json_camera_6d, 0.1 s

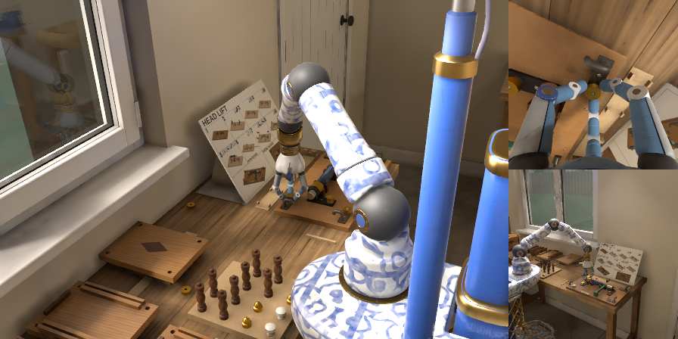R 112 78 1639, 4 88 48, -82 -24 52, 25, tips 0 -19 146, 18 10 146, -19 12 146. Base. Camera 893, -5 -88 -47
{"arm": {"position": [0.112, 0.078, 1.639], "rotation": [-0.572, 0.411, -0.710, -0.819, -0.243, 0.520], "gripper": 0.025, "thumb": [0.000, -0.019, 0.146], "index": [0.018, 0.010, 0.146], "middle": [-0.019, 0.012, 0.146]}, "base": [0.000, 0.000, 0.000]}

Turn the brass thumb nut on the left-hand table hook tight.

{"arm": {"position": [0.112, 0.079, 1.639], "rotation": [-0.506, 0.428, -0.749, -0.862, -0.209, 0.463], "gripper": 0.025, "thumb": [0.000, -0.020, 0.146], "index": [0.018, 0.011, 0.146], "middle": [-0.019, 0.011, 0.146]}, "base": [0.000, 0.000, 0.000]}
